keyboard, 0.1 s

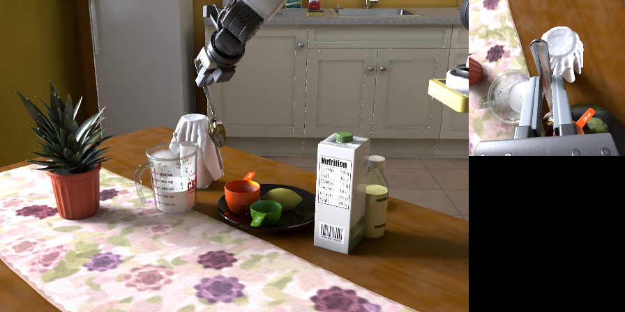R -62 238 1119, -40 67 62, 84 0 54, 10. Camera 1265, 0 34 94, 100 1 0

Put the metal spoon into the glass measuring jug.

> a19 r5 s4 x10
